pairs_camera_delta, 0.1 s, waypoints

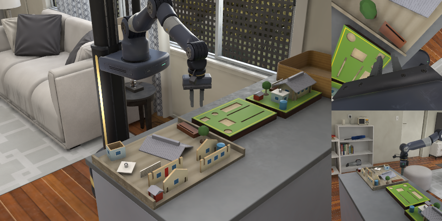R 126 -29 1620, 3 89 45, -100 5 -3, 26. Base. Camera 822, -3 -89 -44

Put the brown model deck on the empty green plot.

position x=-2 y=+2 z=-1 rotation rx=+0.2 ry=+3.1 rz=+1.6 grip=+28 | base forward=+0 left=+0 turn_left=+0.0
